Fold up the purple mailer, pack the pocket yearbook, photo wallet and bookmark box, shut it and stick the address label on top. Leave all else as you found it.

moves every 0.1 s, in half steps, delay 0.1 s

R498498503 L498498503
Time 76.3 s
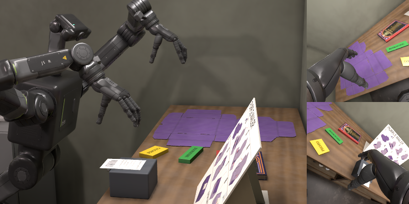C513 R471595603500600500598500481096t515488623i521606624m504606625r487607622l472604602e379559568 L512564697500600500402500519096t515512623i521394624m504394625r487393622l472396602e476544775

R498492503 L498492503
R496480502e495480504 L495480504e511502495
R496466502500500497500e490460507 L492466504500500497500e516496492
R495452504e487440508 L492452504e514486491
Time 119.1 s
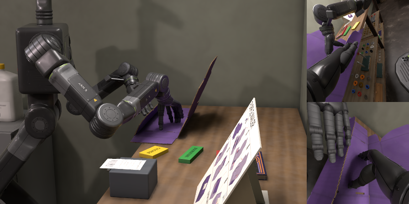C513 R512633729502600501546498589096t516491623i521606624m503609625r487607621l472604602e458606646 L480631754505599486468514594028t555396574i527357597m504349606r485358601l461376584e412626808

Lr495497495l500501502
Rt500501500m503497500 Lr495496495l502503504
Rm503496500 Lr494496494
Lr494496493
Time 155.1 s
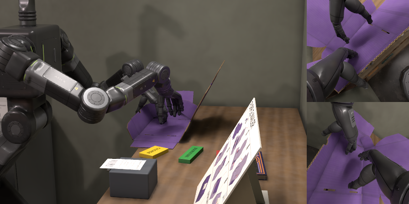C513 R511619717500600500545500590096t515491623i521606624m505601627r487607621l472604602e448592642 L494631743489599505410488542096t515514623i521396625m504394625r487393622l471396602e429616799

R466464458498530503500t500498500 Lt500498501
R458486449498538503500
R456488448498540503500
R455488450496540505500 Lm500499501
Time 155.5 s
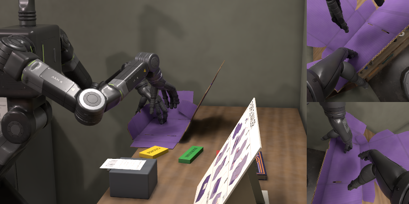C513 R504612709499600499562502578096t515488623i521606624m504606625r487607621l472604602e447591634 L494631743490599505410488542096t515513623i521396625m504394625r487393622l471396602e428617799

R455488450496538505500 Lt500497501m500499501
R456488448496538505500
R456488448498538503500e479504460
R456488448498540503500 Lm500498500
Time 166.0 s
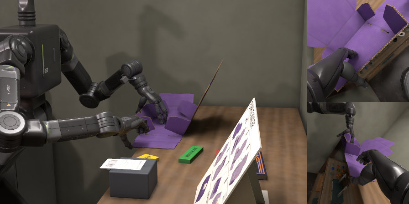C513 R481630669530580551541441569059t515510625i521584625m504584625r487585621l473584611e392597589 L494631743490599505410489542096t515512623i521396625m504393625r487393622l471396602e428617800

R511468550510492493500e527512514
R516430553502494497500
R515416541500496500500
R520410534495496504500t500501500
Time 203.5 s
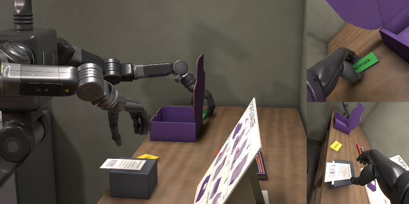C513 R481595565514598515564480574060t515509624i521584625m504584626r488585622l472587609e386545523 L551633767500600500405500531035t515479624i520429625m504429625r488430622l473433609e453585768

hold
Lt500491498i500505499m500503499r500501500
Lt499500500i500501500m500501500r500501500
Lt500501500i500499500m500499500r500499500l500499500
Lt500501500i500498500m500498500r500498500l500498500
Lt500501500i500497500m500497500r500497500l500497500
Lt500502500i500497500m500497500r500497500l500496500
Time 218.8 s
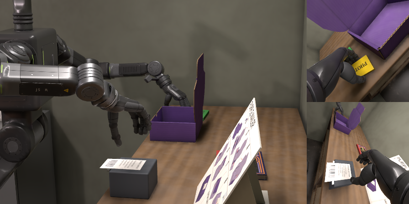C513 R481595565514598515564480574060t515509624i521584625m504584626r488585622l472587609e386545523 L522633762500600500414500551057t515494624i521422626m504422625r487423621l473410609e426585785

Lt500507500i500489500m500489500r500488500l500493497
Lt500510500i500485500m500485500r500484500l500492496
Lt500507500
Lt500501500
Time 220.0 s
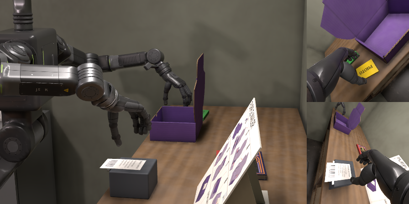C513 R481595565514598515564480574060t515509624i521584625m504584626r488585622l472587609e386545523 L522617762500600500414500551080t515501624i521406626m504406625r487405621l472404607e427579788

hold
hold
hold
hold
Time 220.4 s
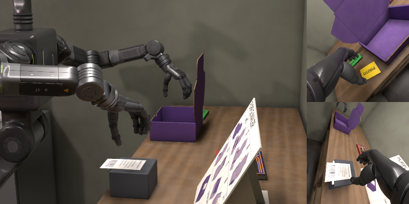C513 R481595565514598515564480574060t515509624i521584625m504584626r488585622l472587609e386545523 L522610762500600500414500551080t515501624i521406626m504406625r487405621l472404607e428577788

B500501500
B503509502
B509523505
B515537509
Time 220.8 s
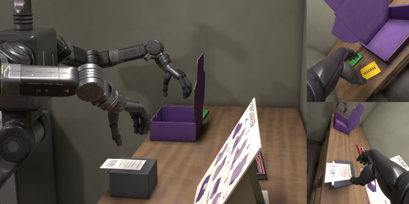C513 R481595567514598516564479574060t515509624i521584625m504584626r488585622l472587609e386545524 L522610763500600500414500550080t515501624i521406626m504406625r487405621l472404607e428577789

B518546511
B518548512
B515541510
B510527507
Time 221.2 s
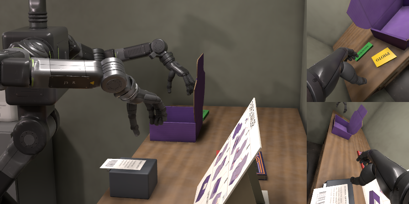C513 R493595590513598515562480576060t515509624i521584625m504584626r488585622l472587609e398545541 L528612788500600499412500548080t515501624i521406626m504406625r487405621l472404607e432577807

B505512503
hold
hold
hold
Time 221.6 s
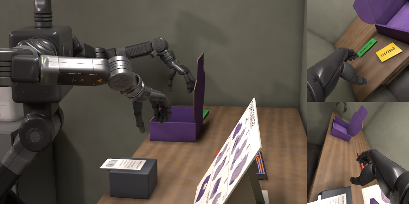C513 R495595594513598516561479576060t515509624i521584625m504584626r488585622l472587609e402545548 L529610792500600500412500547080t515501624i521406626m504406625r487405621l472404607e433577815

hold
hold
hold
hold
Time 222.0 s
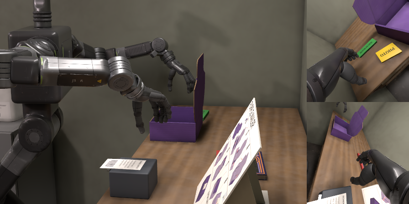C513 R495595594513598516561480576060t515509624i521584625m504584626r488585622l472587609e402545548 L529611792500600500412500547080t515501624i521406626m504406625r487405621l472404607e433577814

hold
Rt510508500i500501500m500501500r500501500l501502500
Rt518515500
Rt518514500l501502500
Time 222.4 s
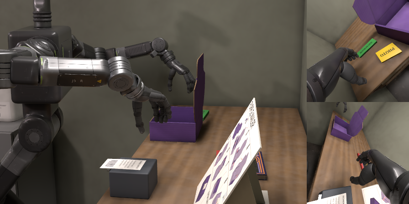C513 R495595594513598516561479576058t520512624i521585625m504585626r488585622l473588609e402545548 L529611792500600500412500547080t515501624i521406626m504406625r487405621l472404607e433577814

Rt515509499l500504499
Rt513503498l499505499
Rt512501498l499505498
Rt511501497
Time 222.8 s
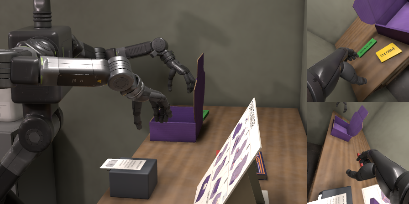C513 R495595594513598516561480576047t540524623i521585625m504585626r488586622l473593608e402545548 L529611792500600500412500547080t515501624i521406626m504406625r487405621l472404607e433577814

Rt511501497
Rt511501497
Rt510500497
Rt510501496
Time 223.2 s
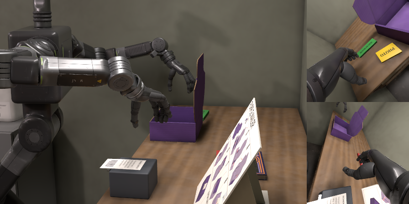C513 R495595594513598516561480576046t554525620i521585625m504585626r488586622l473592608e402545548 L529611792500600500412500547080t515501624i521406626m504406625r487405621l472404607e433577814

Rt510501495
Rt510501495
R524506505500508500500t510501495
R564518514501522498500t509502495
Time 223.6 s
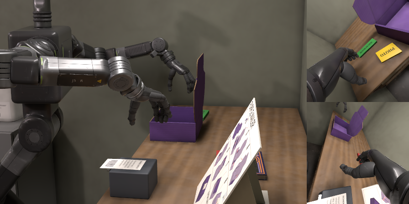C513 R495595594513598516561480576045t566526614i521585625m504585626r488586622l473592608e402545548 L529611792500600500412500547080t515501624i521406626m504406625r487405621l472404607e433577814

R600528523501534498500t509502495
R616532525501540496500t509503494
R618532524501540496500t509502494
R616532525501540496500t508503493
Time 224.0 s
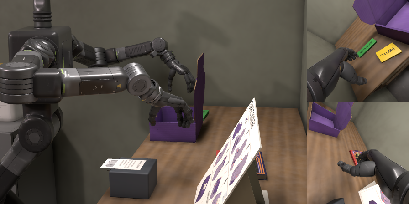C513 R514601598517598513577478561042t578528607i521585625m504585626r488586622l473592608e414554548 L529611792500600500412500547080t515501624i521406626m504406625r487405621l472404607e433577814

R614532526501540496500t508503493
R614532526501540496500t508503493
R616532525501540496500t508503493e595548547
R614532524499540494500t507503492l499503499
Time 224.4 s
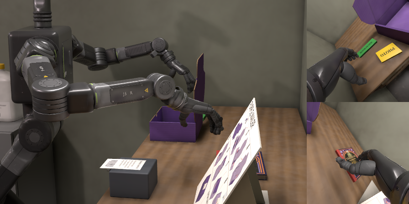C513 R537607603522597509589476538039t588532599i521585625m504585626r488586622l473592608e433567554 L529611792500600500412500547080t515501624i521406626m504406625r487405621l472404607e433577814

R614530524499542494500t507504491
R613532525499542494500t509505488l499501500
R616530525501540496500t510506486
R614532524501540496500t509507485
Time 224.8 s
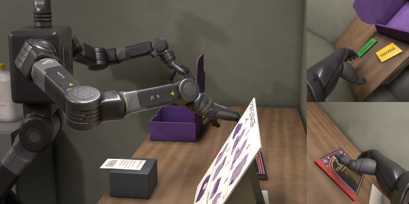C513 R560614607525597503596474512033t598537587i521585625m504585626r488586622l472595607e451576566 L529611792500600500412500547080t515501624i521406626m504406625r487405621l472404607e433577814

R590524519499532494500t507507486
R546512511498518496500t504505490
hold
Rt501501498
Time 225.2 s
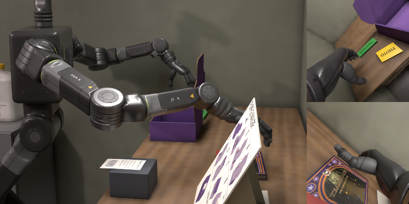C513 R575618611527596499596473496026t607545571i521585625m504585626r488586622l472593607e465581582 L529611792500600500412500547080t515501624i521406626m504406625r487405621l472404607e433577814

hold
hold
hold
R500498497
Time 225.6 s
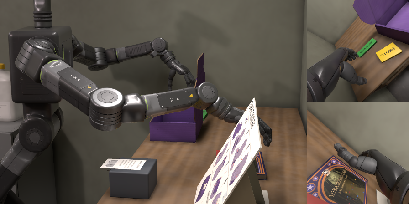C513 R575618610527596499596473495025t607545570i521585625m504585626r488586622l472593607e465581582 L529611792500600500412500547080t515501624i521406626m504406625r487405621l472404607e433577814

hold
hold
R507526500
R516554505
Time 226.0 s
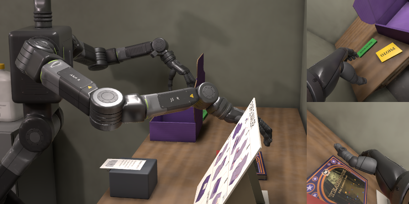C513 R575618610528596499596472495025t607545570i521585625m504585626r488586622l472593607e465581582 L529611792500600500412500547080t515501624i521406626m504406625r487405621l472404607e433577814

R516570505
R510560503e508516523
R502550501
R496542502
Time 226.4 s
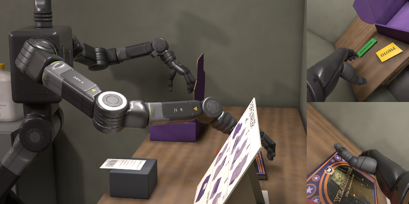C513 R578631611527596499596473496025t607545570i521585625m504585626r488586622l472593607e467584587 L529611792500600500412500547080t515501624i521406626m504406625r487405621l472404607e433577814

R494524498
R491508499
R473498503501502498500
R449498510
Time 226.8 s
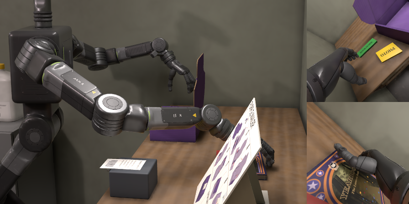C513 R577636612528596499596472495025t607545570i521585625m504585626r488586622l472593607e466586588 L529611792500600500412500547080t515501624i521406626m504406625r487405621l472404607e433577814

R432498512500504500500
R426498513i500498500
R427498511i500497500m501499499
R429498513500502500500i501496500
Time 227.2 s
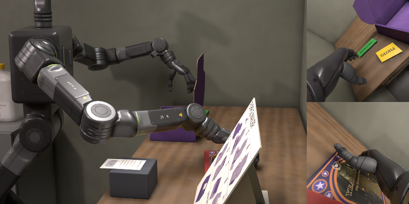C513 R564636614528596498596472493026t607545570i521586625m504586626r488586622l472593607e458590581 L529611792500600500412500547080t515501624i521406626m504406625r487405621l472404607e433577814

R431498514i501496500r499499500e462504467
R431500514502502501500m501499499e465502470
R429500513502502501500i500499500m500499500e464500471
R428500514i499501500m499500501r500499500
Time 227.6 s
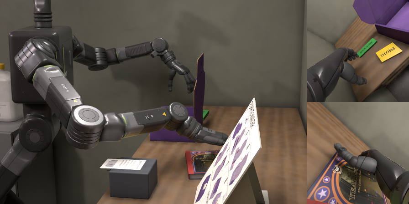C513 R551636617528596498596472492024t607545570i522583625m505585624r487586622l472593607e450591574 L529611792500600500412500547080t515501624i521406626m504406625r487405621l472404607e433577814

R431498514499502502500i498503500m499501501r501499500
R431498514499504502500i499503500
R431498514i500501500r502497499
R428498514500502500500
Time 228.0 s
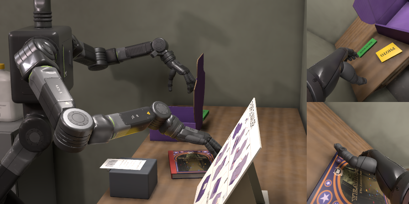C513 R537636620528596497596472490026t607545570i520586625m504586625r488587622l472593607e443592570 L529611792500600500412500547080t515501624i521406626m504406625r487405621l472404607e433577814

R429498513500502500500r501496499
R431498514r500497500
R431498514500502500500r498498501e472496484
R431500514500502500500r497499501e473494486
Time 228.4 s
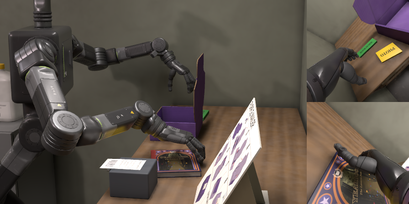C513 R524635623528596497595472489026t607545570i521585625m504586625r489585621l472593607e436593566 L529611792500600500412500547080t515501624i521406626m504406625r487405621l472404607e433577814

R429500513500504500500r496499502
R435500512r497500501
R457500508r500499500
Rr503498499
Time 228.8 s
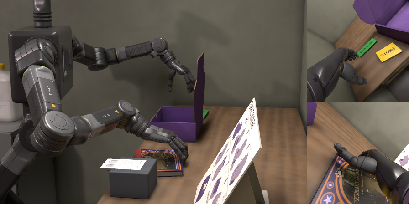C513 R511635625528596496595471487026t607545570i521585625m504586625r485587623l472593607e430592564 L529611792500600500412500547080t515501624i521406626m504406625r487405621l472404607e433577814

Rr505497498
Rr506497498
R498498499r505496498
Rr502497498 B496501500
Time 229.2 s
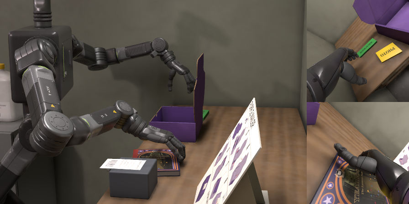C513 R510636626528596496595472487026t607545570i521585625m504586625r490586621l472593607e429592564 L529611792500600500412500547080t515501624i521406626m504406625r487405621l472404607e433577814

Rr498497500 B484503500
Rr495498501 B471506500
Rr493498503 B463508500
Rm500499500r493496503 B467508500
